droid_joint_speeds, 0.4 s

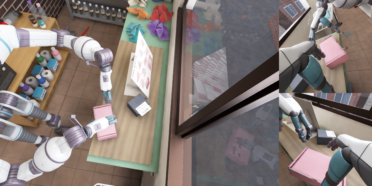R joints 27 16 -28 119 33 -79 21, 557 48 950, -10 34 -94, 89 44 7, 119, tips 22 -25 146, 30 140 147, 6 141 148. L joints 26 47 -14 117 75 -81 -33, 536 248 973, 0 0 -100, -39 92 0, 119, tips 22 14 152, 30 -127 154, 6 -130 155. Torso joints 550. Base. Camera 730 -200 1949, 3 44 -90, 98 16 11

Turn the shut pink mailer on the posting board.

[0.09, -0.05, -0.15, -0.02, -0.26, -0.15, 0.07, 0.00, 0.000, 0.000, 0.000, 0.000, 0.000, 0.000, 0.000, 0.000, 0.000, 0.00, 0.00, 0.00, 0.00, 0.00, 0.00, 0.00, 0.00, 0.000, 0.000, 0.000, 0.000, 0.000, 0.000, 0.000, 0.000, 0.000, 0.000, 0.000, 0.000, 0.000]
